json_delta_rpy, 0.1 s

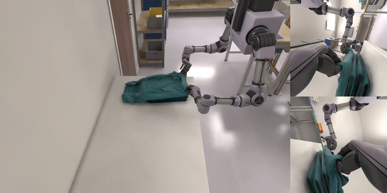R 404 -121 897, 55 69 -47, -35 70 62, 0, tips 17 47 120, 22 63 126, 5 60 125, -12 57 122, -31 59 110. L 406 120 897, 55 -70 -46, 37 69 -62, 1, tips 14 -41 124, 21 -57 127, 5 -58 126, -12 -56 123, -30 -57 110. Base. Camera 711 1218 1868, 2 -74 -67, -100 3 -6

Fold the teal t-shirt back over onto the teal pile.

{"right": {"grip": 0.47, "thumb": {"thumb_x": -0.1, "thumb_y": -4.0, "thumb_z": -0.2}, "index": {"index_x": 0.0, "index_y": 2.2, "index_z": 0.0}, "middle": {"middle_x": 0.0, "middle_y": 2.6, "middle_z": 0.1}, "ring": {"ring_x": -0.5, "ring_y": 6.8, "ring_z": -0.6}, "little": {"little_x": -1.3, "little_y": 4.4, "little_z": -0.3}}, "left": {"grip": 0.47, "thumb": {"thumb_x": 1.0, "thumb_y": 3.2, "thumb_z": -0.8}, "index": {"index_x": 0.2, "index_y": -4.6, "index_z": -2.2}, "middle": {"middle_x": 0.0, "middle_y": -1.4, "middle_z": -1.8}, "ring": {"ring_x": 0.5, "ring_y": 2.0, "ring_z": -0.5}}}
